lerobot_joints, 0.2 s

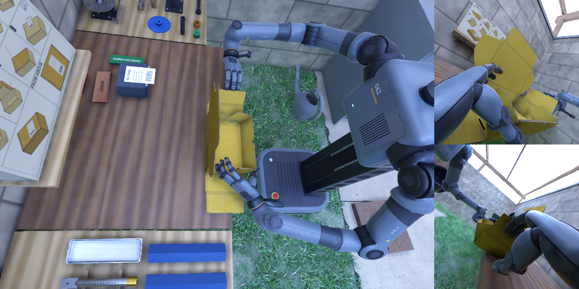R joints 23 56 -19 79 143 -80 -89, 529 -222 834, 4 73 -68, 2 68 73, 62, tips 17 8 124, 27 86 125, 6 86 125, -16 86 121. L joints -2 34 -11 103 134 -41 -33, 509 95 825, 1 -99 -14, -89 5 -45, 96, tips 17 36 107, 32 -129 107, 6 -130 109, -21 -131 104. Torso joints 560. Base. Camera 739 360 1636, -16 -38 -91, -99 3 16
{"right_j1.pos": 23.0, "right_j2.pos": 56.0, "right_j3.pos": -18.6, "right_j4.pos": 79.1, "right_j5.pos": 143.4, "right_j6.pos": -80.0, "right_j7.pos": -89.4, "right_grip.pos": 64, "right_thumb_x.pos": 16.9, "right_thumb_y.pos": 7.7, "right_thumb_z.pos": 123.7, "right_index_x.pos": 27.1, "right_index_y.pos": 85.8, "right_index_z.pos": 124.9, "right_middle_x.pos": 5.6, "right_middle_y.pos": 86.2, "right_middle_z.pos": 124.5, "right_ring_x.pos": -16.1, "right_ring_y.pos": 86.2, "right_ring_z.pos": 121.4, "left_j1.pos": -2.0, "left_j2.pos": 34.1, "left_j3.pos": -10.8, "left_j4.pos": 102.5, "left_j5.pos": 134.1, "left_j6.pos": -41.4, "left_j7.pos": -33.2, "left_grip.pos": 100, "left_thumb_x.pos": 17.1, "left_thumb_y.pos": 35.9, "left_thumb_z.pos": 107.0, "left_index_x.pos": 31.7, "left_index_y.pos": -128.7, "left_index_z.pos": 107.4, "left_middle_x.pos": 5.6, "left_middle_y.pos": -129.6, "left_middle_z.pos": 108.7, "left_ring_x.pos": -20.6, "left_ring_y.pos": -131.4, "left_ring_z.pos": 103.9, "t1.pos": 559.8, "forward.pos": 0.0, "left.pos": 0.0, "turn_left.pos": 0.0}

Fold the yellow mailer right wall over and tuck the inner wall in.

{"right_j1.pos": 23.7, "right_j2.pos": 55.9, "right_j3.pos": -19.1, "right_j4.pos": 79.4, "right_j5.pos": 142.8, "right_j6.pos": -79.6, "right_j7.pos": -88.6, "right_grip.pos": 64, "right_thumb_x.pos": 16.5, "right_thumb_y.pos": 7.6, "right_thumb_z.pos": 123.6, "right_index_x.pos": 27.0, "right_index_y.pos": 85.9, "right_index_z.pos": 124.8, "right_middle_x.pos": 5.6, "right_middle_y.pos": 86.4, "right_middle_z.pos": 124.6, "right_ring_x.pos": -16.4, "right_ring_y.pos": 86.9, "right_ring_z.pos": 121.3, "left_j1.pos": -1.6, "left_j2.pos": 33.8, "left_j3.pos": -10.6, "left_j4.pos": 101.4, "left_j5.pos": 134.1, "left_j6.pos": -41.0, "left_j7.pos": -32.5, "left_grip.pos": 100, "left_thumb_x.pos": 17.1, "left_thumb_y.pos": 26.7, "left_thumb_z.pos": 115.3, "left_index_x.pos": 30.6, "left_index_y.pos": -116.0, "left_index_z.pos": 117.1, "left_middle_x.pos": 5.6, "left_middle_y.pos": -117.4, "left_middle_z.pos": 118.4, "left_ring_x.pos": -19.5, "left_ring_y.pos": -118.1, "left_ring_z.pos": 114.6, "t1.pos": 559.6, "forward.pos": 0.0, "left.pos": 0.0, "turn_left.pos": 0.0}
